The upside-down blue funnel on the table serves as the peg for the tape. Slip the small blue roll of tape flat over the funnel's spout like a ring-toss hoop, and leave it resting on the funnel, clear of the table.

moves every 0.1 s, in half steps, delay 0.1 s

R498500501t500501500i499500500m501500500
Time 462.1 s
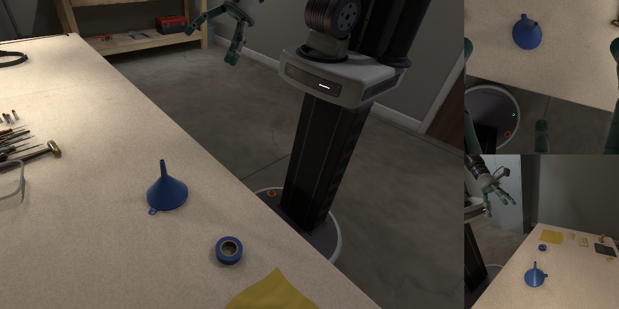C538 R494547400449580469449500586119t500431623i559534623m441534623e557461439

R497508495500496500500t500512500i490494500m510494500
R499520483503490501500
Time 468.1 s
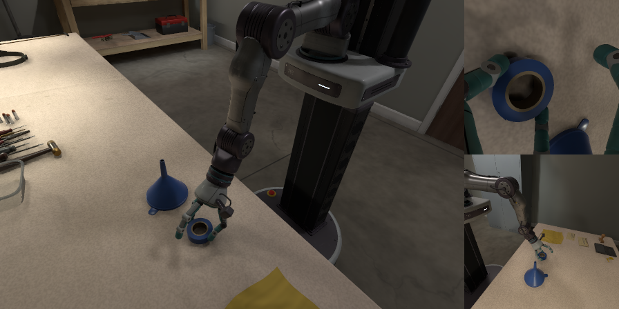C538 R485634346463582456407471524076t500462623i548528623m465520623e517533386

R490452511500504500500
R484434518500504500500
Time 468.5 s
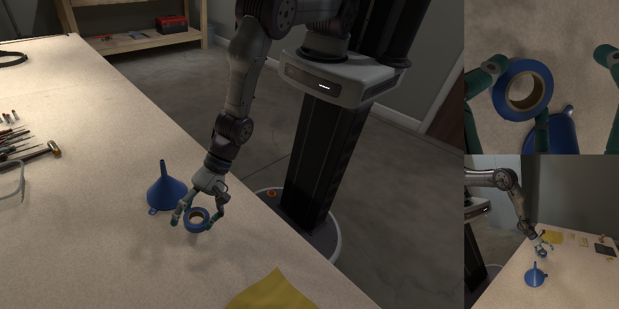C538 R482623349462582456408471526076t500461623i548528623m465520623e516524388

R453406550500516500500
R446412560500518500500
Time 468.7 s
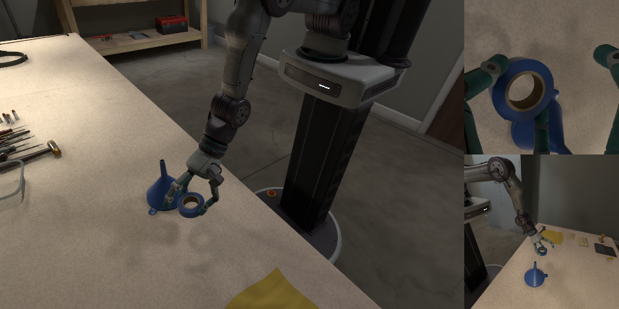C538 R479613352460582458409471531076t500461623i548528623m465520623e515516391

R439426572500522500500
R433440579502524499500
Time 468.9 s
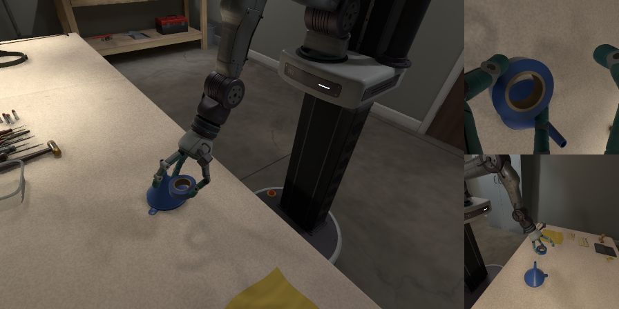C538 R473605358457581461411471537076t500461623i548528623m465520623e514508395

R436460580502522499500
R442478575500520500500
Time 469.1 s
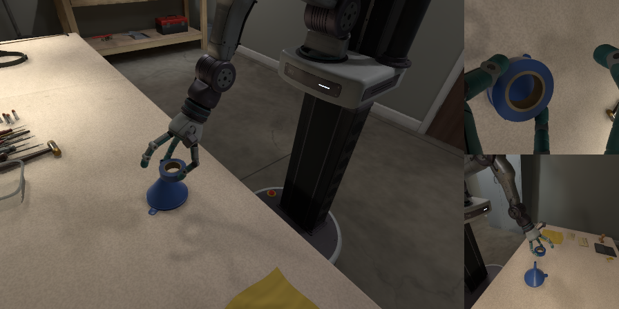C538 R466600366455582465415472544076t500461623i548528623m465520623e513502401

R454494563500518500500
R466502546500512500500
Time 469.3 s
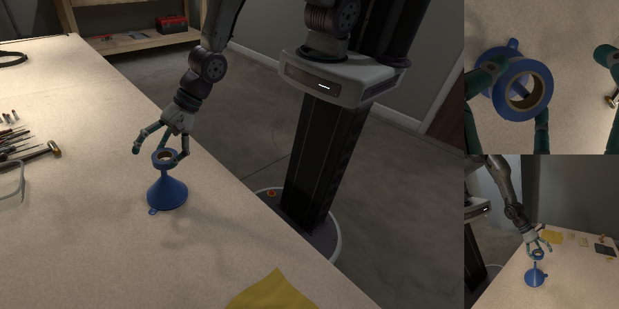C538 R461598373452582468418472549076t500461623i548528623m465520623e510501405

R482502528500506500500
hold
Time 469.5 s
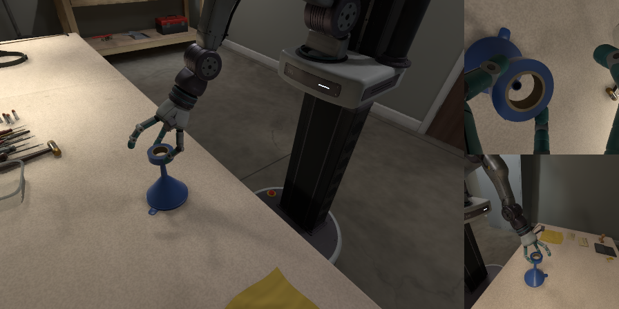C538 R458599376451582470420472552076t500461623i548528623m465520623e509501408

hold
hold
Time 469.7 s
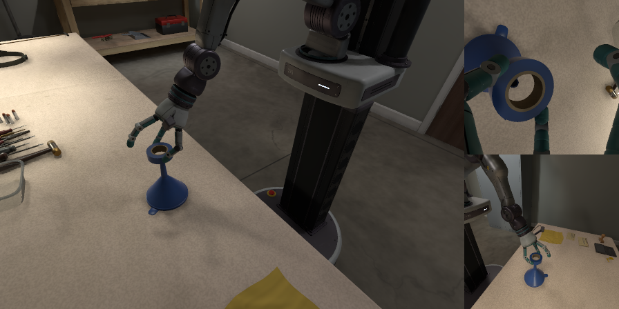C538 R458599377451582470420472553076t500461623i548528623m465520623e508501408

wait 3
R502500504
hold
hold
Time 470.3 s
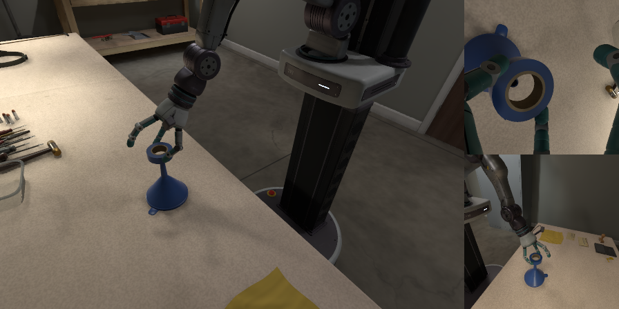C538 R458599377451582470420471553076t500461623i548528623m465520623e508501408

hold
R502510504
R504524505
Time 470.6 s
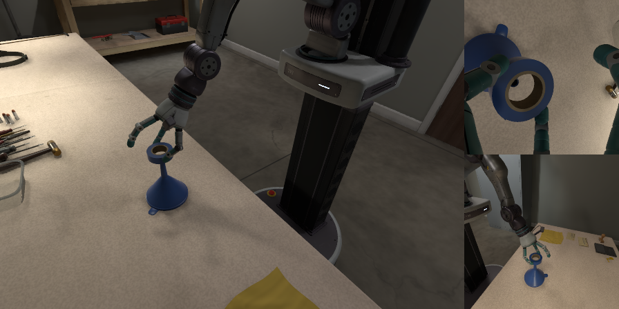C538 R458599377451582470420471553076t500461623i548528623m465520623e508501408

R504538505
R502548504
